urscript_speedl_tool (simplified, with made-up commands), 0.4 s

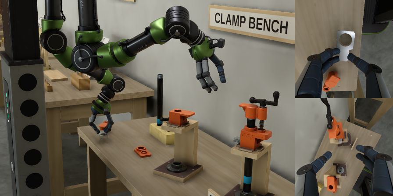R 220 321 1388, 41 91 -11, -56 15 -82, 61, tips 0 -40 146, 12 38 147, -12 38 147. L -211 690 1984, 0 100 0, -96 0 -29, 15, tips 0 16 144, 12 -16 146, -12 -16 146. Base. Camera 736, 0 26 97, 100 0 0

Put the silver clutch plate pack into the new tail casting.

right: speedl(in_tool([0.000, 0.000, 0.000, 0.00, 0.00, 0.00]), a=5)
right: rq_move(131)
right: set_thumb([0.000, 0.000, 0.000])
right: set_index([0.000, 0.000, 0.000])
right: set_middle([0.000, 0.000, 0.000])
left: speedl(in_tool([0.140, -0.055, -0.076, 0.07, 0.06, -0.25]), a=5)
left: rq_move(254)
left: set_thumb([0.000, 0.000, 0.000])
left: set_index([0.000, 0.000, 0.000])
left: set_middle([0.000, 0.000, 0.000])
set_base([0.000, 0.000, 0.000])
